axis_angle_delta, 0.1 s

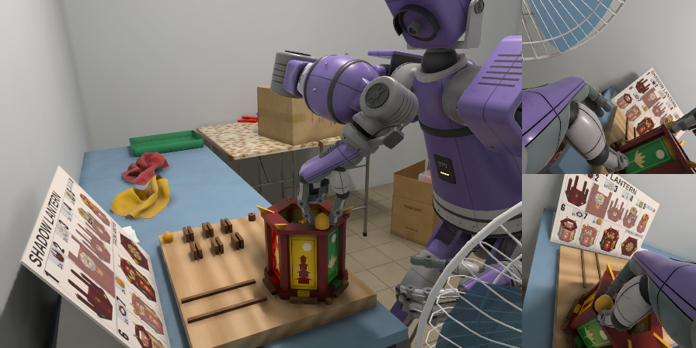R 442 113 192, 0 0 -100, 85 -53 0, 10, tips 14 29 124, 16 63 125, 7 45 70, -10 43 61. L 340 229 113, 56 -82 -7, -81 -57 11, 70, tips 15 -4 124, 21 -89 126, 4 -89 125, -12 -90 122. Base. Camera 751 644 486, -33 -89 -32, -93 37 -5

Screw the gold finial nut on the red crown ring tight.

right position: 0.0 0.1 0.1; rotation: 0.82 -0.02 -0.58 0.1; gripper: 1.7; thumb: 0.2 -0.5 0.0; index: -0.1 0.6 0.0; middle: 0.0 0.0 0.0; ring: 0.0 0.0 0.0
left position: 0.0 0.0 0.0; gripper: 7.0; thumb: 0.0 0.0 0.0; index: 0.0 0.1 0.0; middle: 0.0 0.0 0.0; ring: 0.0 0.0 0.0
base: 0.0 0.0 0.0
